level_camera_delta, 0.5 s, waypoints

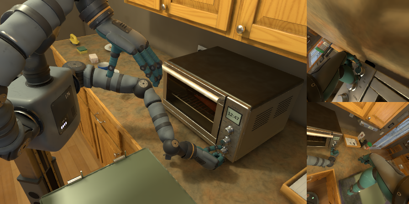R -48 247 478, 0 100 0, 98 0 -19, 96, tips 15 -12 123, 21 106 124, 4 106 125, -13 107 122, -28 104 102. L 266 661 618, 80 7 60, -48 -52 70, 10, tips 5 -30 124, 25 -65 126, 7 -44 70, -10 -41 63, -21 -41 57. Camera 1633, 0 56 83, 100 0 0

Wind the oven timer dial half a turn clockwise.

R501500500 L502500499500500500511t509508500i492493500m500500500r500500500l500500500
